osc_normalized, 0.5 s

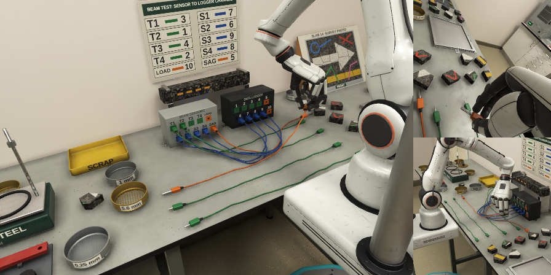R 475 -159 117, 2 -2 -100, -71 -71 0, 9, tips 20 51 177, 33 81 178, 9 81 178, -14 61 79, -31 59 72. Base. Camera -234 552 539, 80 -34 -49, -44 -90 -9

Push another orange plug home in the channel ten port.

[0.268, 0.093, -0.065, 0.015, 0.000, 0.553, 1.00, 0.000, 0.000, 0.000, 0.000, 0.000, 0.000, 0.000, 0.000, 0.000, 0.000, 0.000, 0.000, 0.000, 0.000, 0.000, 0.000, 0.000, 0.000]
